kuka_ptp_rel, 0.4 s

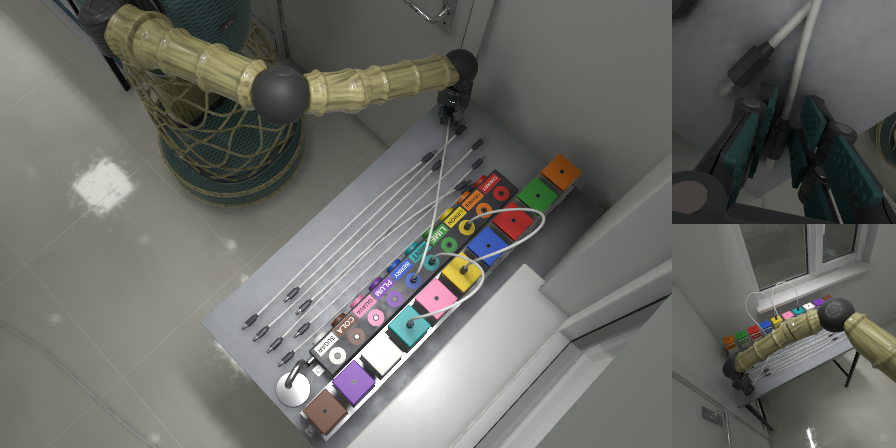R joints 108 -4 58 78 116 61 133, 749 259 23, 4 3 -100, -87 -48 -5, 22. Torso joints 563. Base. Camera 1115 -548 1630, -23 22 -95, 74 67 -2

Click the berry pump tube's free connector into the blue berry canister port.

PTP_REL {A1 -0.18, A2 -0.05, A3 -0.10, A4 -0.07, A5 -0.09, A6 -0.11, A7 0.00}
GRIP(0.2)
